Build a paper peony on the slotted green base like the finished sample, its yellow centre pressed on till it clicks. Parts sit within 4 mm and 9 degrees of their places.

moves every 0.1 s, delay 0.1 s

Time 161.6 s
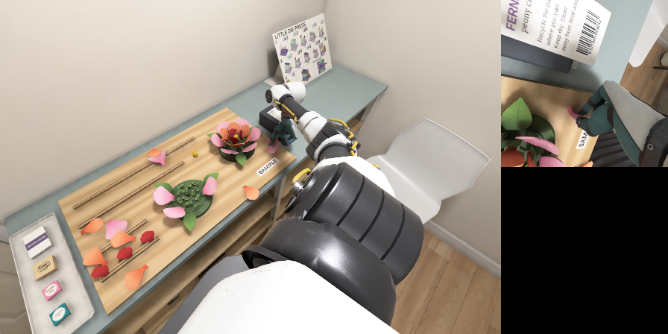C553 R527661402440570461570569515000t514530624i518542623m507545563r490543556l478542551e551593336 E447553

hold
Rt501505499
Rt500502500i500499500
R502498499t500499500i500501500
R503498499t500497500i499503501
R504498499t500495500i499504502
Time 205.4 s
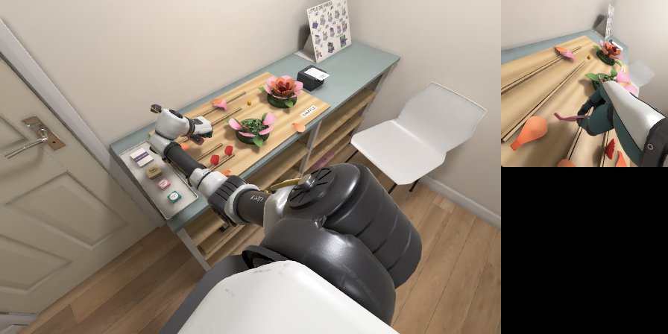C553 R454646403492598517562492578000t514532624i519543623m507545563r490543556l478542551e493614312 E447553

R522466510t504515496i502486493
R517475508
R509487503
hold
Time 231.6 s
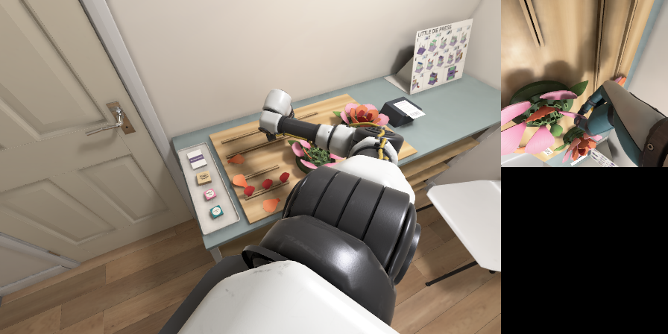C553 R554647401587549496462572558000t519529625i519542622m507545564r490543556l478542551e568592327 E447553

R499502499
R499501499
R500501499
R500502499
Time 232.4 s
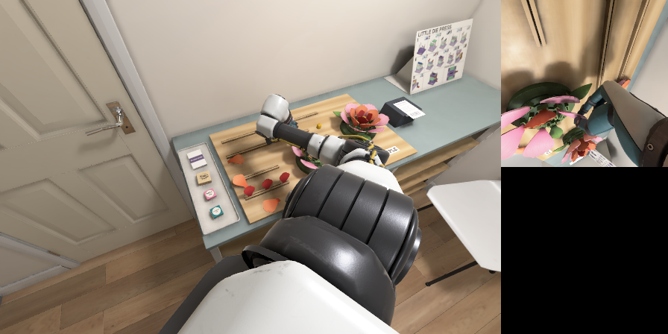C553 R554650401589546496464573557000t519529625i519542622m507545564r490543556l478542551e565597326 E447553

R500503499
R499501499
hold
hold
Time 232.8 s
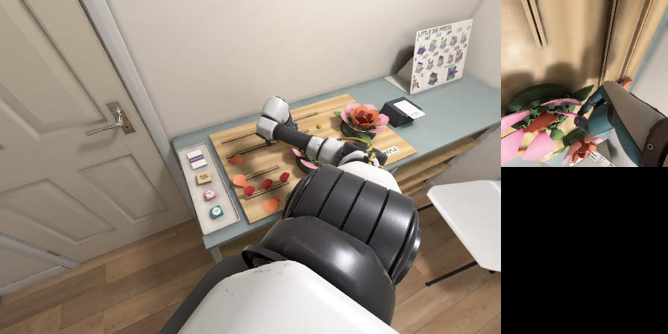C553 R554652401589546496464573558000t518528625i519542622m507545564r490543556l478542551e564598325 E447553

hold
R501497498t500503499i500498499
R501496497t501500500i500500501
Rt500498500i500502500
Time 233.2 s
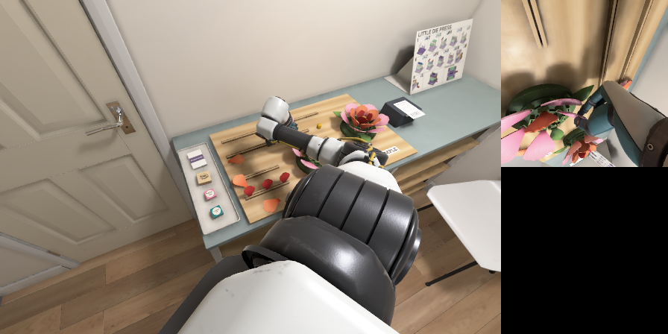C553 R555651400589546496464573558001t518528625i519543623m507545564r490543556l478542551e565597325 E447553

R500497498t500496500i500504500
Rt499493499i499519502m500499503r500499502l500499501
Rt498495500i497520502m500499506r500497503l501497503
Rt498501500i497515502m500499507r500498506l500498505
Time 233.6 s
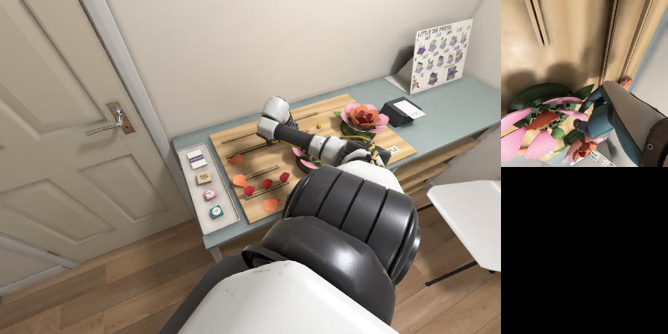C553 R555651400589546496464573558015t517522624i518558624m507544567r490541558l478540552e566596325 E447553

Rt498506500m500500506r500499504l500499503
Ri499503501m500499503l500500502
R500498500m500500502r500500502l501500502
Ri499501500m500500502
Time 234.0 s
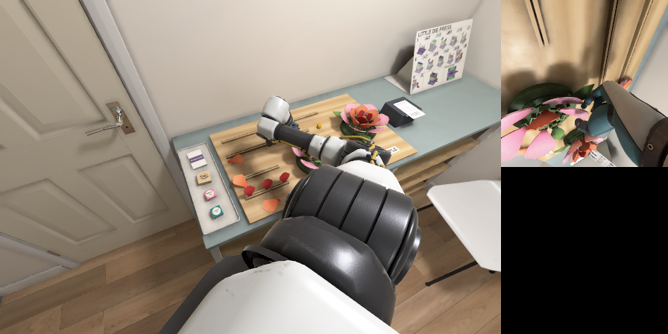C553 R555651400589546496464573558012t516527624i516565626m507543573r490540562l478539556e566596325 E447553

Rr500500502
Rr500500502l500500502
Rr500500502
Rr500500502l500500502
R494496500
R484492501
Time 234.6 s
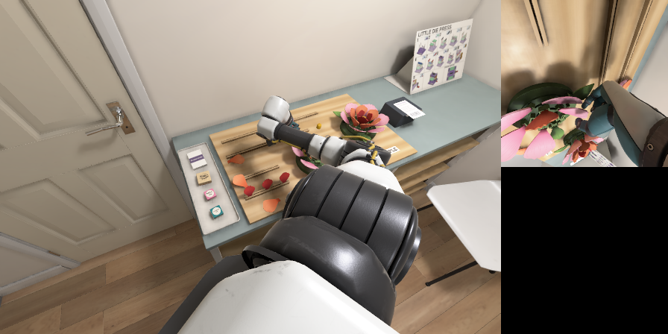C553 R555651400589546496464573558012t516528624i515566625m507543574r490540566l478539559e565597326 E447553

R478482502500502500500t499502500i500498500
R480467503499504502500t500507498i501492498m500500499r500500499l500500499
R487462506496509507500t500502500i500497500m500501500r499500500l501500500
R496470509493516512500t501507498i501493498m500500499r500500498l501500499
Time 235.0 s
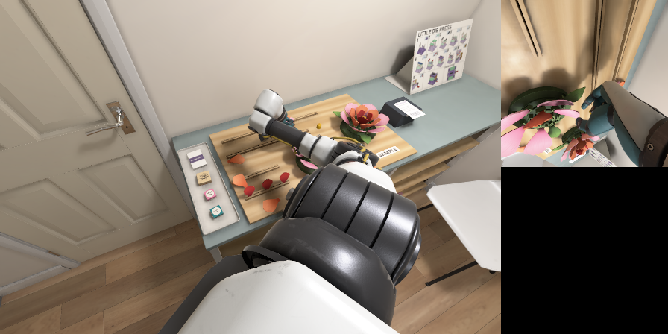C553 R548642402587548493464573558006t515532623i516561624m507543574r490540566l478539559e560595330 E447553

R503483509490521516500t500499500i500501500m499500501r500500501l501500500
R506491508490523518500t500506499i501494498m500500499r500501499l500500499
R507493506491523519500t500498501i500502501m500500501r500500501l500500501
R507495504491523520500t500504499i500496499m500500498r500500499l500500499
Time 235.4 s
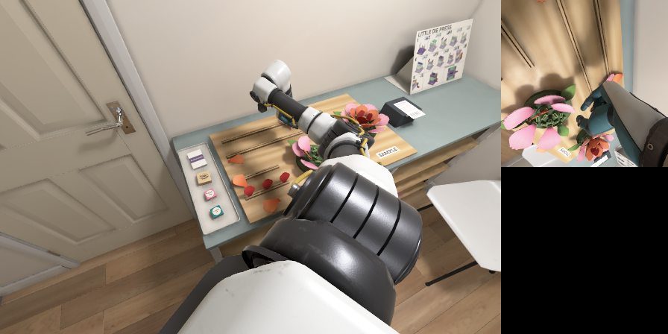C553 R548637404568563462465573559000t516535623i516557624m506543573r490540565l479539559e555588337 E447553

R508500503492521519500t500496501i499505501m500500501r500500501l500500501
R508509501494519517500t499497501i499504501
R505516499496514513500
R502520498
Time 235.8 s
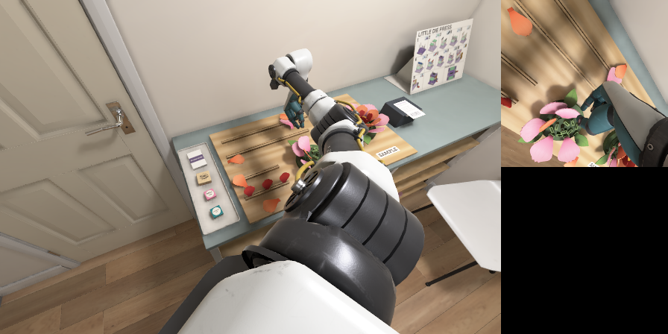C553 R550639405536571439464570561005t515532624i515561625m507543574r490540566l479539560e550584341 E447553

R499516497
R499508497500500499500
hold
hold
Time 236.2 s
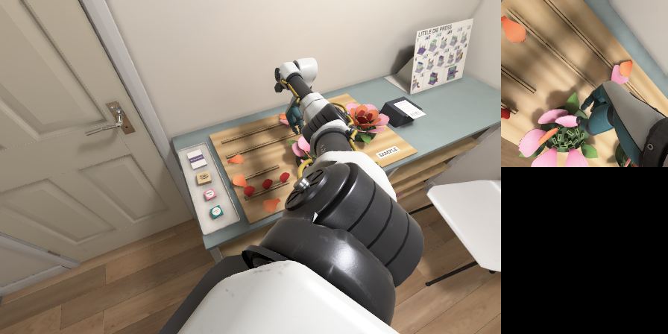C553 R550645405531571437464570561006t515532624i515562625m507543574r490540566l479539560e546585342 E447553

hold
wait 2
R500497496
R500497494
hold
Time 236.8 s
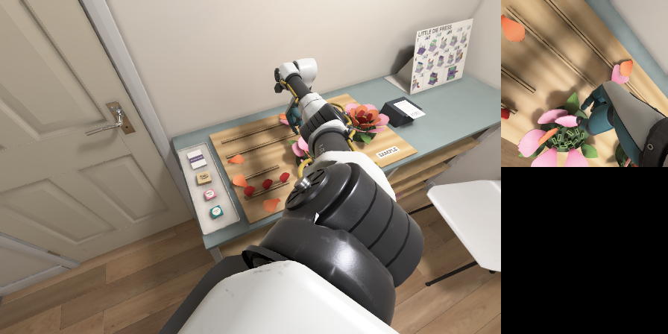C553 R550645405532571437464570561006t515532624i515562625m507543574r490540566l479539560e548585341 E447553

hold
hold
R499499496500500501500
R500500495
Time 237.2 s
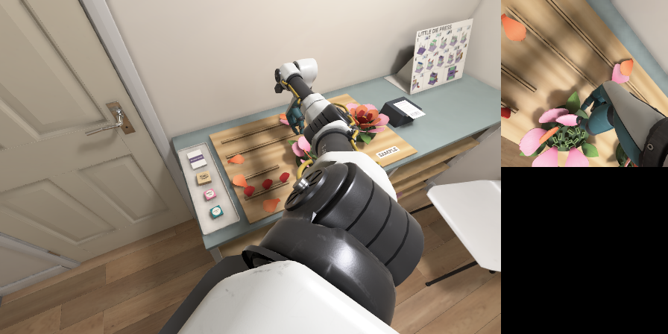C553 R550645405531571437464570561006t515532624i515562625m507543574r490540566l479539560e549585341 E447553

R502502492
R504503490
R504503489
R504503490
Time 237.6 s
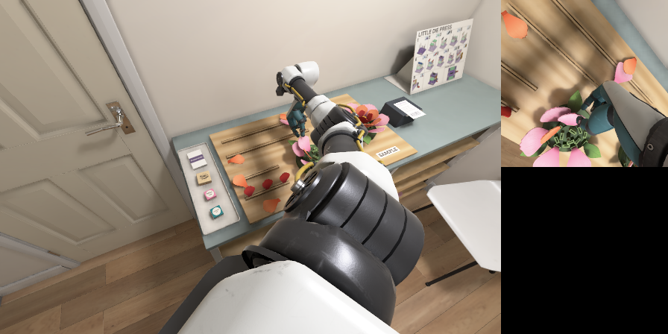C553 R551647402531571437463570561006t515532624i515562625m507543574r490540566l479539560e554585339 E447553

R503502491
R502501492
R501500494
hold
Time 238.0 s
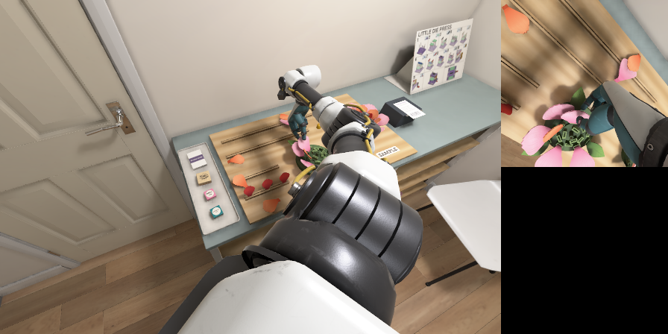C553 R552649400531571437463570561006t515532624i515562625m507543574r490540566l479539560e559584337 E447553

hold
Rt500504500i500497500
hold
Rt500504500i500496500
Rt500504500i500496500
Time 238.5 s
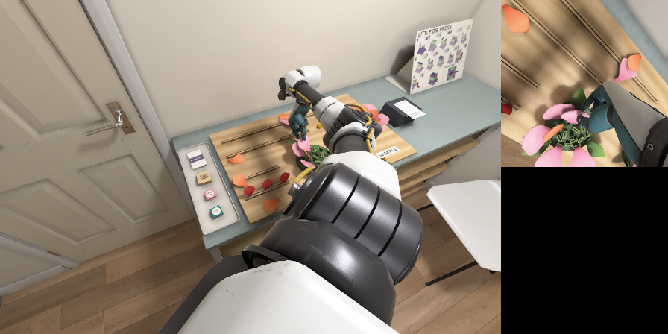C553 R552649400531571437463570561001t515535624i516559625m507543574r490540566l479539560e559584337 E447553

Ri500496500
Rt500503500i500496500
Rt500504500i500496500
Ri500496500
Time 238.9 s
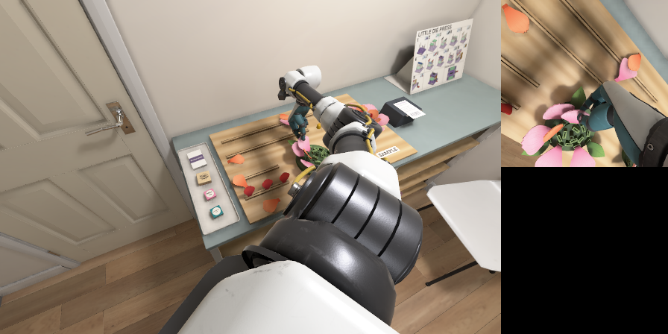C553 R552649400531571437463570561000t515538624i516554626m507543574r490540566l479539560e559584337 E447553

Rt501503499i501497499r500500499l500500499
Rt501507497i501493497m500500497r500500497l500500497
Ri501493497l501500497
Rt501509497i502492497m500500497r500500497l501501497
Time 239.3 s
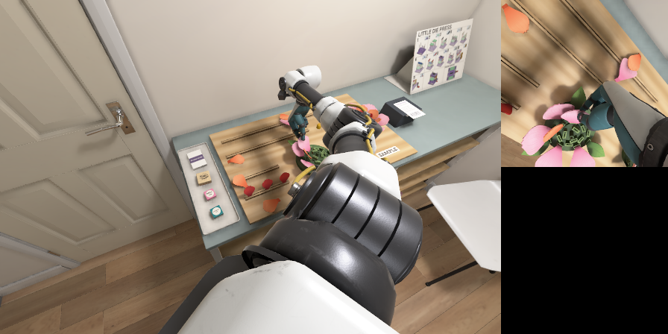C553 R552649400531571437463570561000t515539624i516553625m507544572r490540564l479539557e559584337 E447553

Rm500500497r500500497l501501497
Ri501492497m500500497r500500497
Rm500500497r500500497l500500498
hold
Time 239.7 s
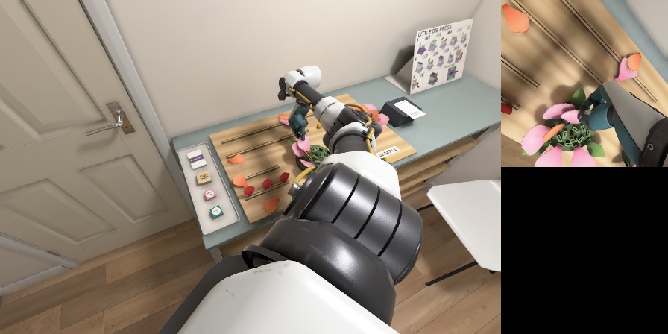C553 R552649400531571437463570561000t515540624i516553625m507544568r490540560l479540554e559584337 E447553

Rm500500497r500501497l500500498
R501496497502500502500
R502494497503500504500m500500497l500501498
R503486496503500504500m500500497r500501499
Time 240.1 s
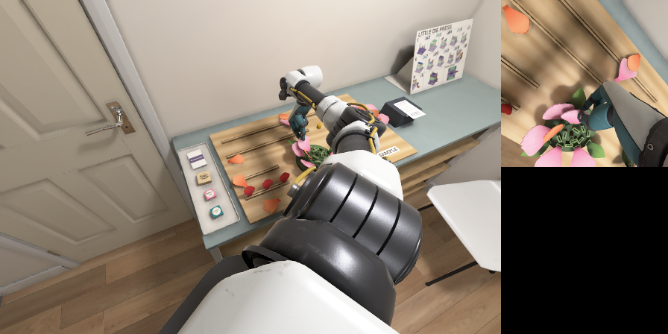C553 R553648400529573439461568563000t515540624i516553625m507544565r490541557l479540552e563581337 E447553

R502479496503500504500
R499474497m500501499r499501499l500501499
R496475498
R496483499
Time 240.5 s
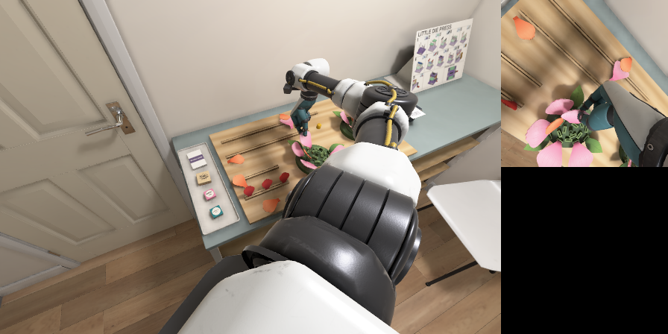C553 R552640400527576441459565564000t515540624i516553625m507545563r490542556l478542551e569567338 E447553

hold
hold
hold
hold
R497496502500503498500
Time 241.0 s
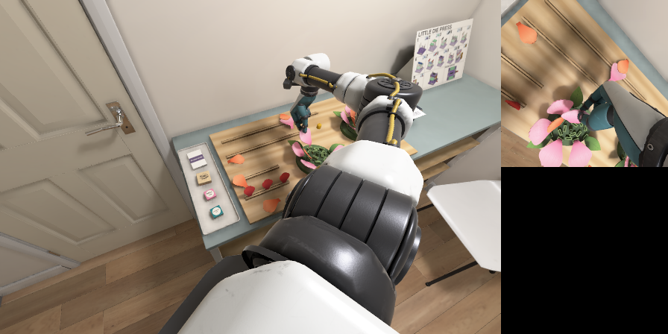C553 R552639400527576441459565564000t515540624i516553625m507545563r490542556l478542551e569566338 E447553

R492493507500506496500
R479483509500512496500
R467471509501518496500
R458471506502523499500
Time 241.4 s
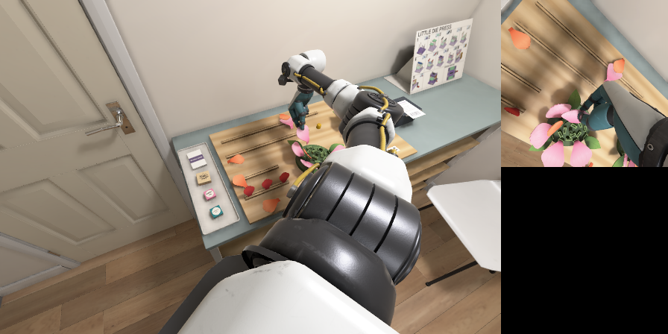C553 R547634404522575438470566569000t515540624i516553625m507545563r490542556l478542551e561576339 E447553

R452479501502525502500
R454486498501524504500
R459490498501521504500
R473494499500514503500
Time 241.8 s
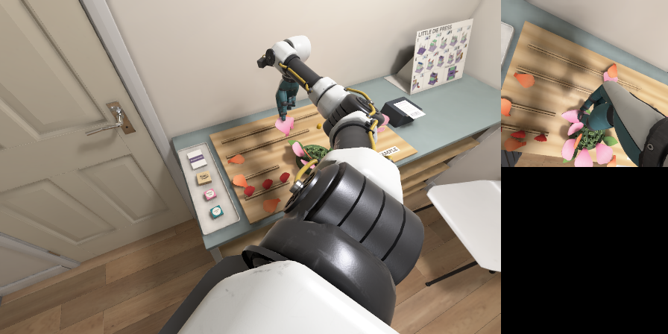C553 R528627405499576436493564576000t515540624i516553625m507545563r490542556l478542551e557579341 E447553

R488497498
R498498498500502500500
hold
hold
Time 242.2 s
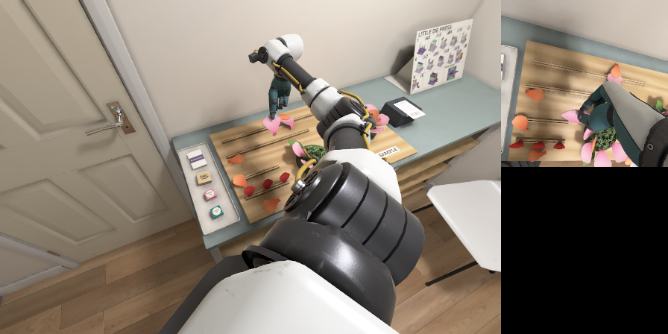C553 R522626405492576436499564577000t515540624i516553625m507545563r490542556l478542551e555580341 E447553

B499499500
B496496500
B490492500
B484487501
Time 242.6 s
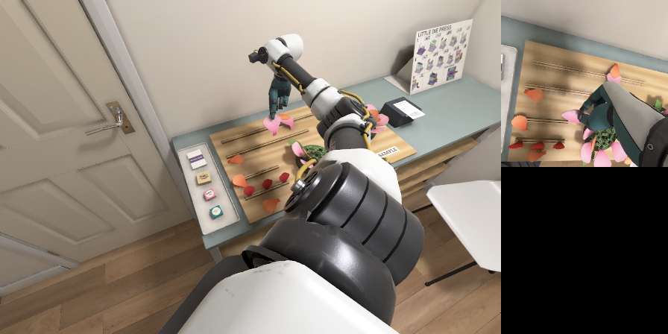C553 R523626406492577436499564577000t515540624i516553625m507545563r490542556l478542551e557580341 E447553

B478482501
B474479501
B472477501
B471476501
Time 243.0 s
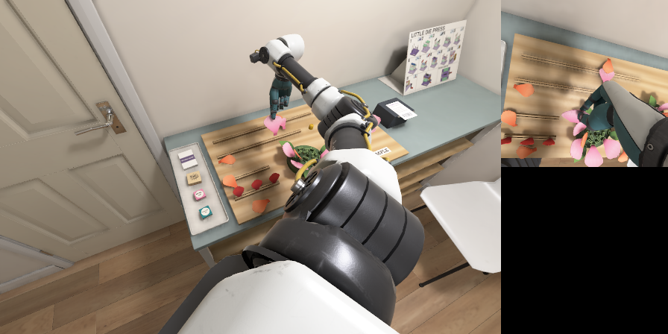C553 R523626406492576436499564577000t515540624i516553625m507545563r490542556l478542551e558580341 E447553

B470475501
B472476501
B475479501
B479482501
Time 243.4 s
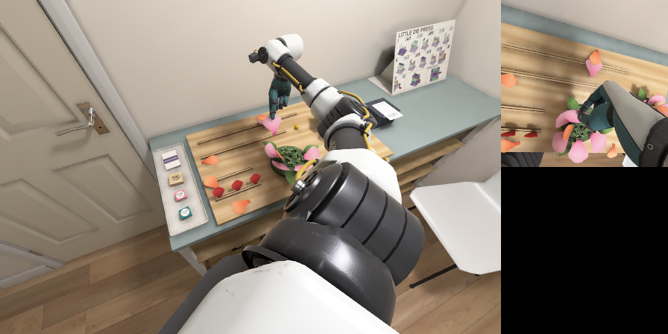C553 R522626405492577436499564577000t515540624i516553625m507545563r490542556l478542551e556580341 E447553

B483486500
B488491500
B494495500
hold
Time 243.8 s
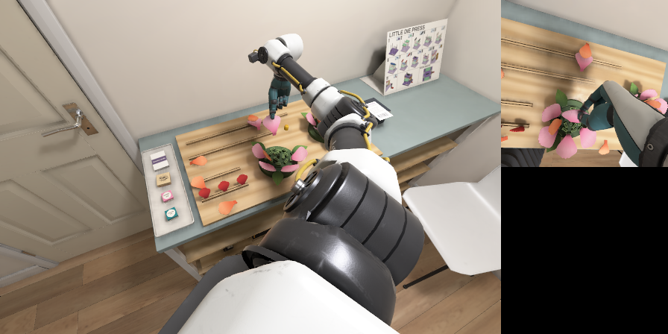C553 R522626405492577436499564577000t515540624i516553625m507545563r490542556l478542551e554580341 E447553

hold
hold
hold
hold
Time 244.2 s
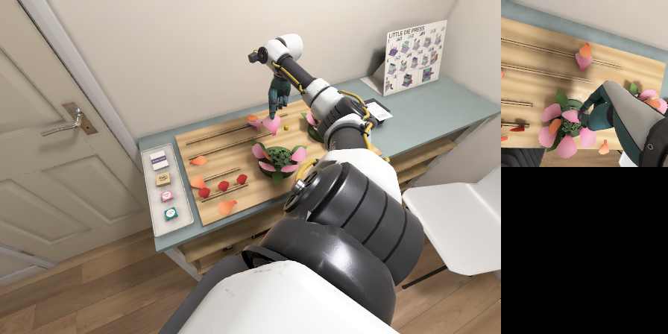C553 R523626405492577436499564577000t515540624i516553625m507545563r490542556l478542551e556580341 E447553

hold
hold
hold
R498511499
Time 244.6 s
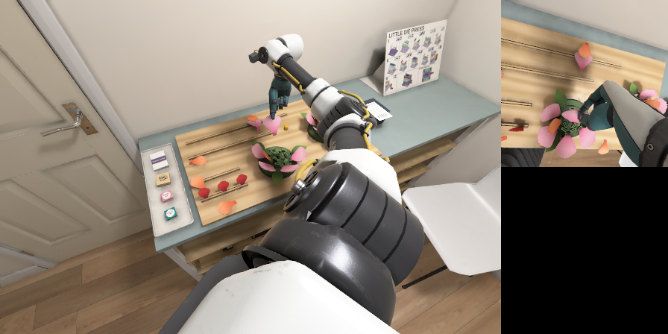C553 R522626405492576436499564577000t515540624i516553625m507545563r490542556l478542551e555580341 E447553

R497524501500499499500
R496534500
R497534500
R499529498
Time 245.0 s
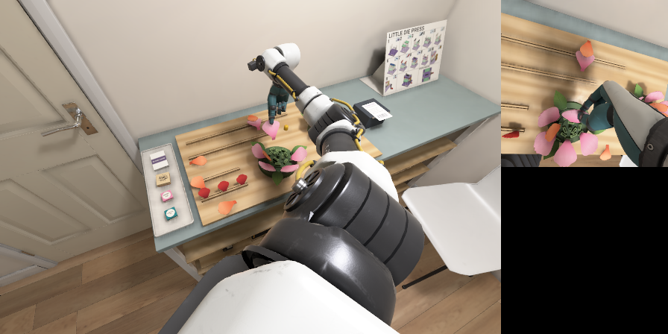C553 R522637406493576436498564577000t515540624i516553625m507545563r490542556l478542551e549587340 E447553

R500520498
R501510497
R500502498
hold
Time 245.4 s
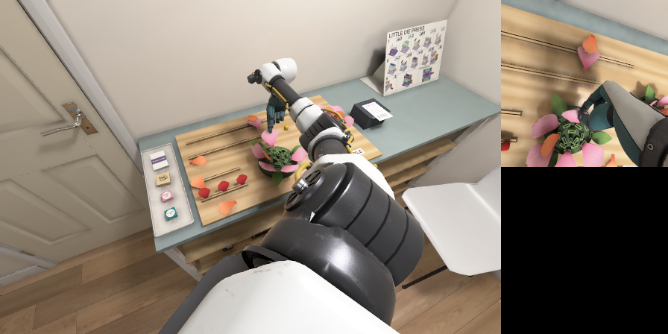C553 R522645406493576436499564577000t515540624i516553625m507545563r490542556l478542551e547590339 E447553

hold
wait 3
R500498499
hold
hold
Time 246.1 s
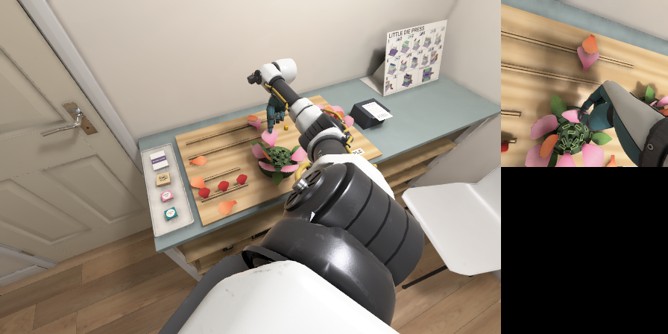C553 R522645407493576436499564577000t515540624i516553625m507545563r490542556l478542551e546590340 E447553

hold
R500501498498499500500
R500503498496499500500
R499503497497499500500
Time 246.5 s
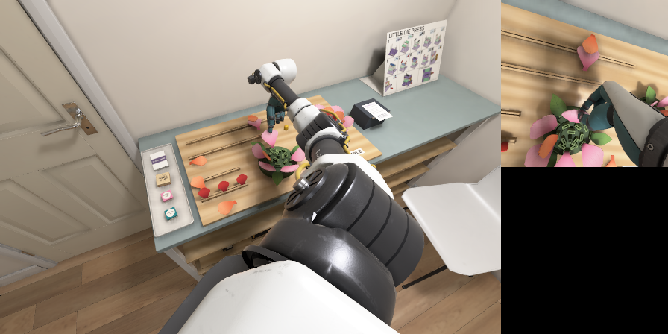C553 R522646407494575434498566575000t515540624i516553625m507545563r490542556l478542551e542590341 E447553

R499501497
R500501497
R500501498
R500502498
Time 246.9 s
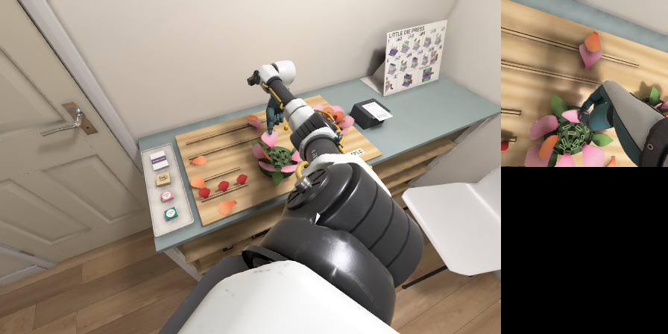C553 R522647406494574433498567574000t515540624i516553625m507545563r490542556l478542551e541590341 E447553

R500502498
R500502497
R501503496
R501504496
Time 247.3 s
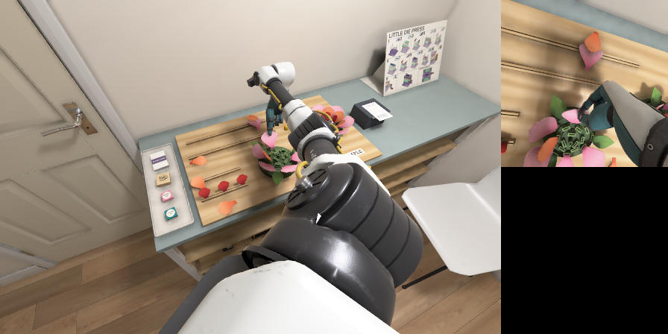C553 R522648407494574433498567574000t515540624i517553625m507545563r490542556l478542551e540591341 E447553

R501505495
hold
hold
hold
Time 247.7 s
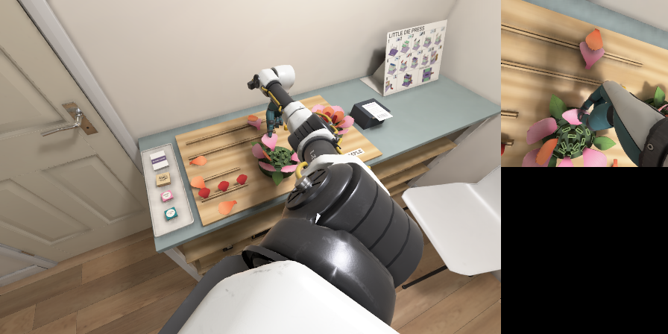C553 R522650406494574433498567574000t515540624i516553625m507545563r490542556l478542551e540591340 E447553

R500486498
R500473498501500500500
R502463499506500501500
R502462497510501502500
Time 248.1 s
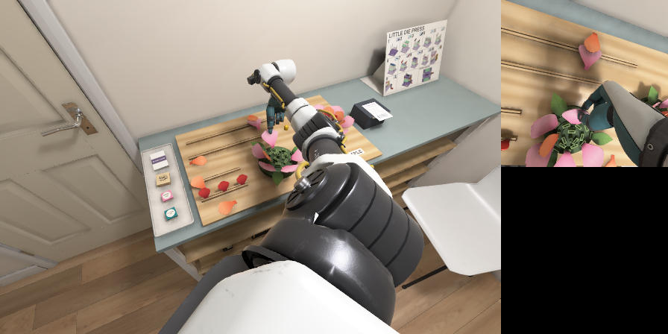C553 R522642406494576435497565576000t515540624i516553625m507545563r490542556l478542551e547589340 E447553

R501479495510501502500
R500502493509501501500
R499517495
R499520498502500501500
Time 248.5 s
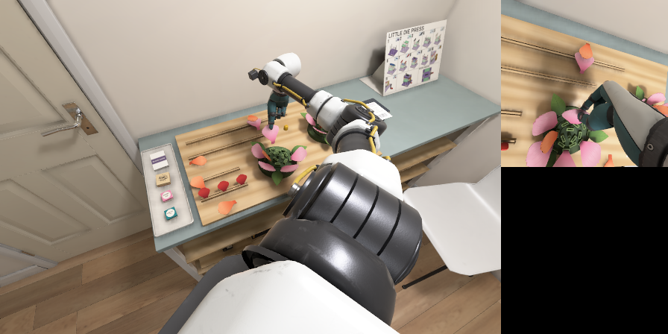C553 R522641406493583445498555584000t515540624i516553625m507545563r490542556l478542551e561582337 E447553

R498514499
R499505499
hold
hold
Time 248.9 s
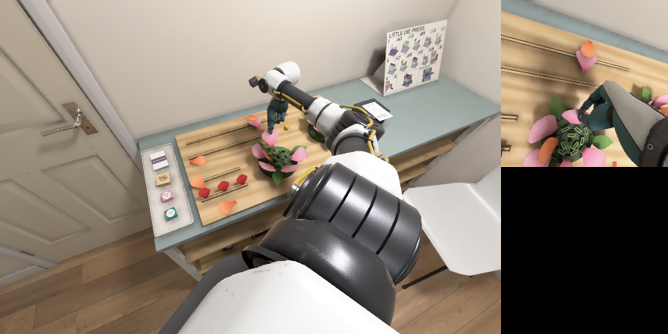C553 R522645405492583445497555584000t515540624i516553625m507545563r490542556l478542551e560585336 E447553

R500500500499500499500
R499503502497499498500
R498504501
R498502499
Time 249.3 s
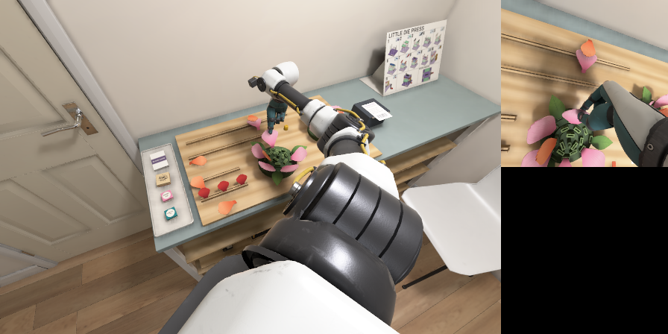C553 R521646406493582443497557582000t515540624i516553625m507545563r490542556l478542551e554589337 E447553

R500501498
R501501497500500500500
R501502497
R500502498
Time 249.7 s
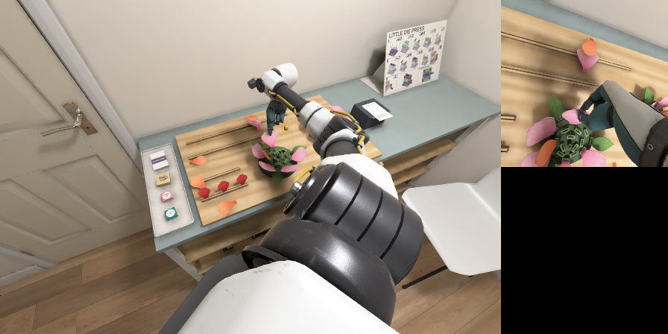C553 R522647406494582443497557582000t515540624i516553625m507545563r490542556l478542551e554589337 E447553

R500503498
R500503498
R500503497
R500502497
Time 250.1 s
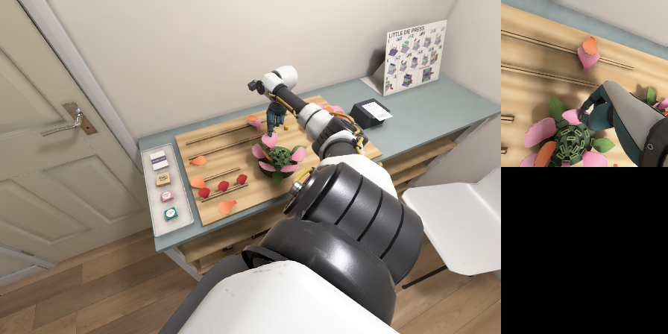C553 R522649406494582443497557582000t515540624i516553625m507545563r490542556l478542551e554590336 E447553

hold
R500500498
hold
hold
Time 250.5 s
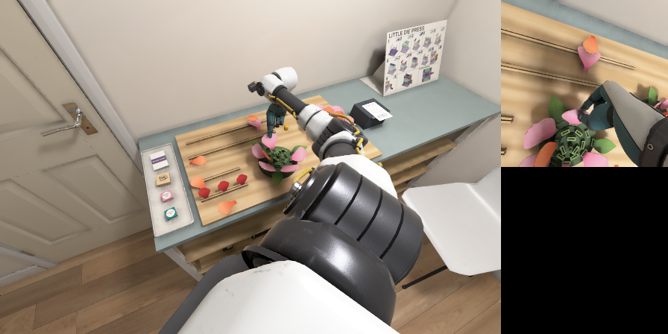C553 R522650406494582443497557582000t515540624i516553625m507545563r490542556l478542551e554591336 E447553

hold
Rt500504499i500496499
Rt500499500i500499500
Rt500498500i500502500
Rt500496500i500504500
Rt500494500i499507500m500500502r500499502l500499501
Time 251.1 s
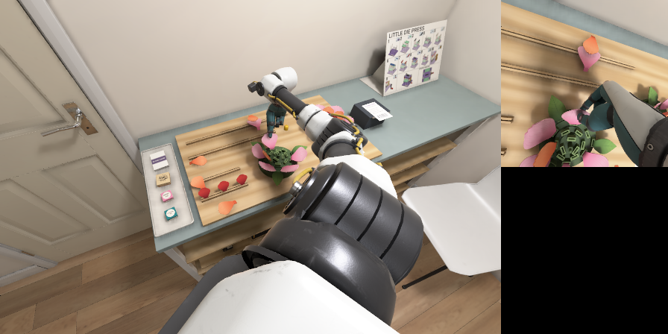C553 R522650406494582443497557582000t515538624i516555625m507545563r490542556l478542551e554591336 E447553

R500498499i499506500m500499505r501497503l501497503
Rm500499503r500499506l500499504
Rm500499506r500500504l501499503
Rm500500505r500499503l501499505
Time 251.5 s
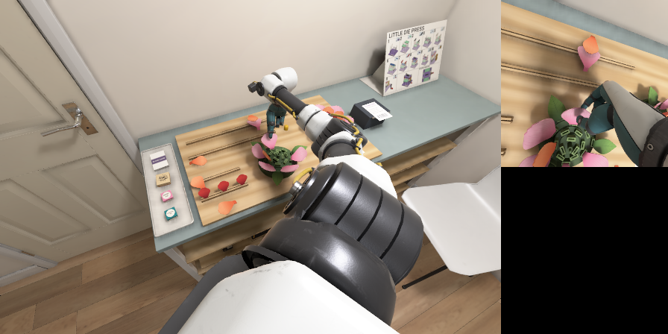C553 R522650406494582443497557582004t515533624i516561625m507543568r490540562l478540555e553591336 E447553

Rm499500505r500500502l501499504
Rr500500502l500500504
Rm500500502r500500502l500500502
Rr500500502
